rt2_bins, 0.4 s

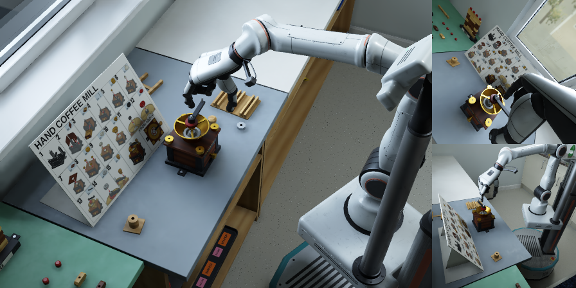R 517 237 209, 5 -6 -100, 72 69 -1, 59, tips 22 11 177, 22 122 178, 9 62 106, -14 57 93, -31 55 85. Base. Camera -442 979 1389, 52 -42 -74, -63 -78 -1

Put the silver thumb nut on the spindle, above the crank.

0 118 82 113 131 130 143 191 128 137 117 130 114 111 128 128 128 128 128 128 128 128 128 128 128 128
